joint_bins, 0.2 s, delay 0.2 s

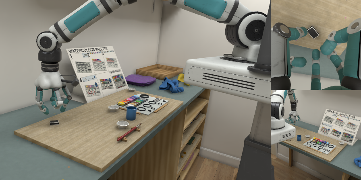R joints -42 63 64 0 52 -25, 568 451 77, 0 0 -100, 40 92 0, 36, tips 0 -41 147, 26 -8 108, 11 15 146, -10 15 146, -26 -8 109. Torso joints 779. Base. Camera -186 875 406, 62 -74 -27, -75 -65 9

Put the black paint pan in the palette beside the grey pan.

128 131 126 128 126 128 57 128 128 128 128 128 128 128 128 128 128 128 128 128 128 128 128 128 128 128
